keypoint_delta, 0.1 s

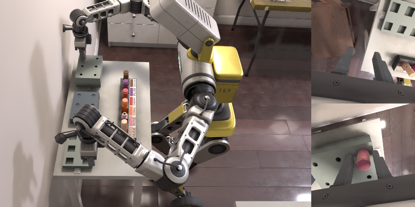R -265 1069 1184, 0 100 0, -4 0 100, 37. L -136 947 557, 0 100 0, -3 0 100, 40. Base. Camera 1153, 6 76 64, 100 -8 0

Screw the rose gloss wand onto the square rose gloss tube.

R500500500500500519501500481 L500500500500500500500500500 B500500500
